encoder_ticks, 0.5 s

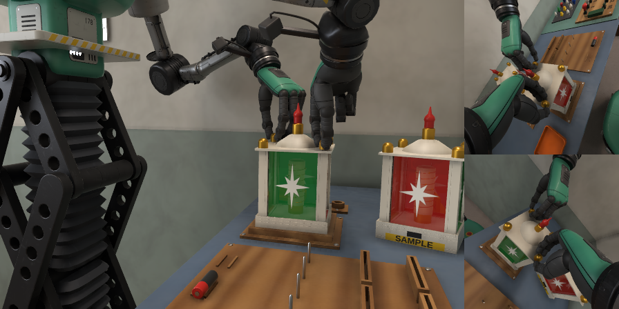R joints 50 15 -60 64 85 -69 -73, 476 25 975, 4 5 -100, -24 97 4, 18, tips 17 30 124, 24 63 125, 6 63 125, -10 42 57, -22 41 52. L joints -4 31 -19 121 33 -69 -6, 372 129 976, -4 0 -100, -79 61 3, 20, tips 15 -29 125, 24 -64 125, 6 -64 126, -10 -42 59, -22 -41 53. Torso joints 450. Base. Camera 523 -604 1028, -31 94 -13, 95 31 0
2621,2222,1366,2777,3015,1259,1219,18,17,30,124,24,63,125,6,63,125,-10,42,57,-22,41,52,2008,2398,1829,3424,2427,1258,1979,20,15,-29,125,24,-64,125,6,-64,126,-10,-42,59,-22,-41,53,450,0,0,2048

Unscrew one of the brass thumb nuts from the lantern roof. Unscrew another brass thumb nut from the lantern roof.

2402,2269,1454,3112,2357,1378,2153,20,15,30,124,24,64,125,6,63,125,-10,40,65,-21,39,59,2277,2443,1691,3177,2873,1067,1289,19,15,-30,125,24,-64,125,6,-64,126,-10,-41,66,-22,-40,58,451,0,0,2048
